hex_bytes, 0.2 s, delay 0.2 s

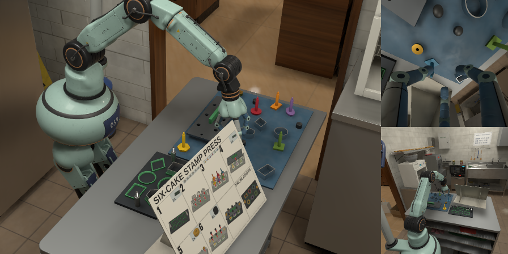R 176 1095 1381, 17 98 -13, 92 -20 -33, 52, tips 0 -34 146, 29 17 146, -30 17 146. Base. Camera 1211, 1 61 79, 100 -2 0

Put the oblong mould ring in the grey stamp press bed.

7899DC9317E17FB7E5A20800800800800800800800800800800800800
